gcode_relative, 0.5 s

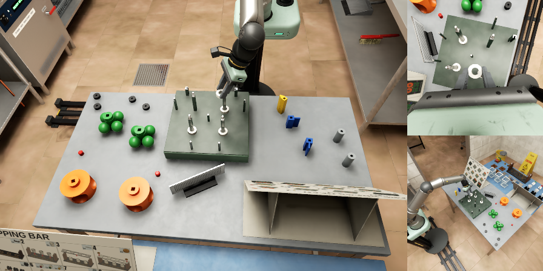R 687 -131 195, 13 -40 -91, -95 -31 0, 31. Base. Camera 1370 -77 912, -56 -11 -82, -10 99 -7

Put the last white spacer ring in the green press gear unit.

G91 G1 X-22.6 Y-95.3 Z-7.4 A-0.1 B0.2 C-16.5 S22.8
